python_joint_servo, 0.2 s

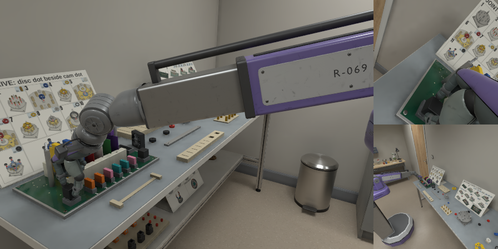R joints -9 76 156 -18 -42 31, 768 93 45, -1 0 -100, 98 -20 -1, 3, tips 16 31 121, 16 65 123, 7 33 70, -8 29 64, -17 31 56. Torso joints 705. Base. Camera 336 520 394, 30 -90 -32, -95 -32 2
arm.servo_j([-0.162, 1.318, 0.156, -0.320, -0.736, 0.540])
arm.gripper.move(0.003)
arm.move_thumb(0.016, 0.031, 0.121)
arm.move_index(0.016, 0.065, 0.123)
arm.move_middle(0.007, 0.033, 0.070)
arm.move_ring(-0.008, 0.029, 0.064)
arm.move_little(-0.017, 0.031, 0.056)
torso.move(0.705)
base.move(0.000, 0.000, 0.000)

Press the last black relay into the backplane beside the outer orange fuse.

arm.servo_j([-0.162, 1.301, 0.159, -0.326, -0.723, 0.546])
arm.gripper.move(0.000)
arm.move_thumb(0.020, 0.065, 0.104)
arm.move_index(0.021, 0.032, 0.110)
arm.move_middle(0.007, 0.032, 0.070)
arm.move_ring(-0.008, 0.029, 0.063)
arm.move_little(-0.016, 0.031, 0.058)
